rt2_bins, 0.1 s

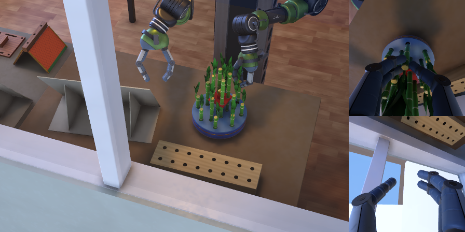R 657 -70 427, 59 28 -75, -52 85 -9, 41, tips 0 -29 146, 12 28 147, -12 28 147. L 343 128 179, 9 -14 -99, 65 76 -5, 6, tips 0 12 145, 12 -10 147, -12 -13 146. Base. Camera 1700 464 1602, -59 -27 -76, -39 92 -2

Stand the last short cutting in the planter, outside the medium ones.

0 128 128 128 128 128 128 172 128 128 128 128 128 128 128 128 128 128 128 125 128 128 128 249 128 128 128 128 128 128 128 128 128 128 128 128
